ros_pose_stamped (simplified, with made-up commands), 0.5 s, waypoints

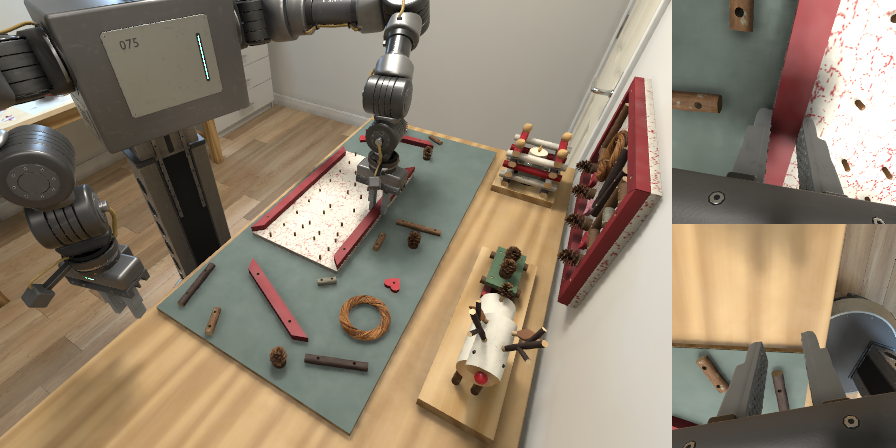R 448 -295 103, 0 -1 -100, -84 -54 0, 29. L 512 276 43, 0 0 -100, -96 -28 0, 21. Base. Camera 956 -278 630, -54 50 -68, 68 74 0
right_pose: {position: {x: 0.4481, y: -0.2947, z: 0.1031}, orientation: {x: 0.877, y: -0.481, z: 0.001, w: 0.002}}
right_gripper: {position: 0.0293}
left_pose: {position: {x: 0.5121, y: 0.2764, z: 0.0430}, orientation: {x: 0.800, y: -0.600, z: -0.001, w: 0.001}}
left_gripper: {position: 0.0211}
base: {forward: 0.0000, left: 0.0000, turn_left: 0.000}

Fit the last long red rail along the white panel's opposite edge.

right_pose: {position: {x: 0.4545, y: -0.3027, z: 0.1030}, orientation: {x: 0.877, y: -0.481, z: 0.001, w: 0.002}}
left_pose: {position: {x: 0.5116, y: 0.2768, z: 0.0384}, orientation: {x: 0.800, y: -0.600, z: -0.001, w: 0.001}}
left_gripper: {position: 0.0311}
